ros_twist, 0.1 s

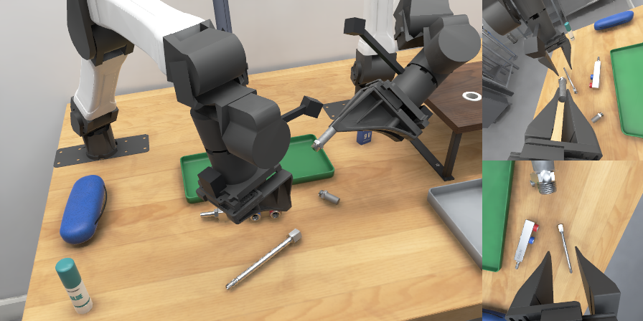R 420 -7 107, 1 20 -98, 88 47 10, 42. L 366 104 179, 37 -81 -45, -80 -4 -59, 12. Camera 910 -123 565, -79 11 -61, 19 98 -7

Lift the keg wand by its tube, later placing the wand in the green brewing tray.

right_twist: {linear: {x: -0.008, y: 0.018, z: -0.169}, angular: {x: -0.50, y: -0.02, z: 0.21}}
right_gripper: {position: 0.042}
left_twist: {linear: {x: -0.052, y: 0.138, z: 0.079}, angular: {x: 0.00, y: 0.00, z: -0.09}}
left_gripper: {position: 0.007}
